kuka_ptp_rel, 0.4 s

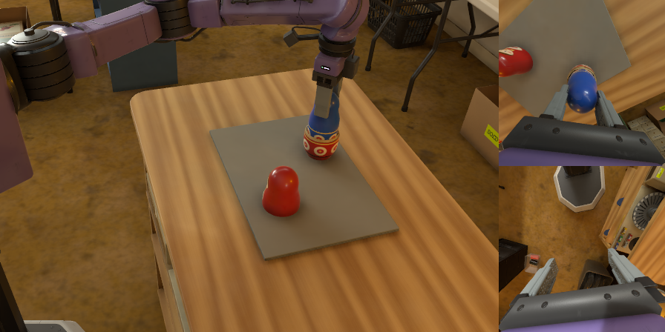R joints 151 25 62 113 -10 -93 95, 356 -47 254, 0 0 -100, 0 100 0, 94. L joints 100 97 93 74 -49 -127 40, 358 691 136, 0 0 -100, -30 95 0, 50. Torso joints 703. Base. Camera 871 -113 768, -50 57 -65, 72 69 4

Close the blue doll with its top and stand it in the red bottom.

L: PTP_REL {A1 -0.68, A2 0.45, A3 -2.37, A4 0.35, A5 -1.82, A6 4.56, A7 -2.61}
L: GRIP(40.0)
